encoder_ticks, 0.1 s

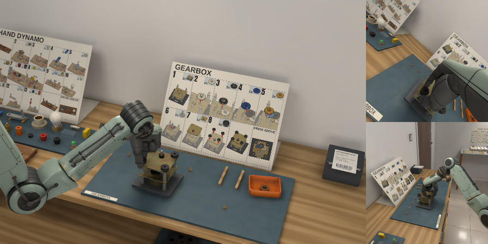R joints 49 12 110 29 -95 -42, 487 -302 981, 2 0 -100, 100 4 2, 16, tips 20 32 149, 20 81 150, 8 53 89, -13 48 79. Torso joints 735. Camera -777 -712 1944, 83 19 -53, 25 -97 4
2608,2183,3304,2377,963,1570,16,20,32,149,20,81,150,8,53,89,-13,48,79,735

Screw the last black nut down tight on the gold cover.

2629,2242,3220,2468,873,1396,10,20,35,148,20,76,150,8,52,89,-13,48,79,735
